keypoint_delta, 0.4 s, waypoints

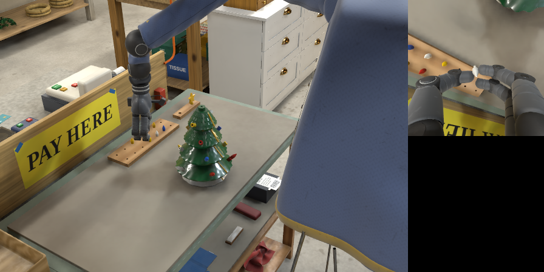R -249 969 1510, -2 100 -10, -10 -10 -99, 4, tips 0 -15 159, 15 13 160, -15 10 159. Base. Camera 1070, -2 54 84, 100 3 0

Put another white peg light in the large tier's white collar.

R514455383611473514608481524t500501499i500499499m500500500 B500500499
